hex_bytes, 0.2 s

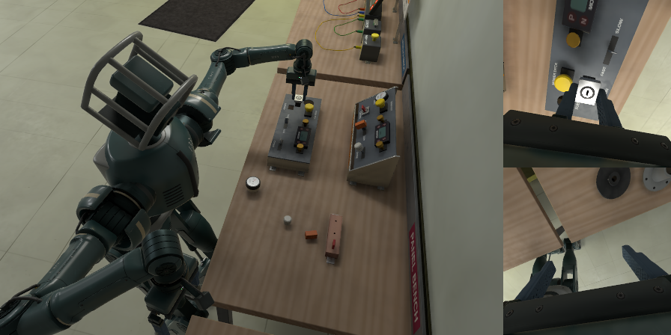R -145 783 336, 1 100 -1, -40 0 -92, 110. L 194 957 1272, 0 100 0, -98 0 20, 32. Base. Camera 1107, 0 73 68, 100 0 0

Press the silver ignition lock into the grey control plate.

8008008008008008000006848FB8A17F77E9837FDC800800800
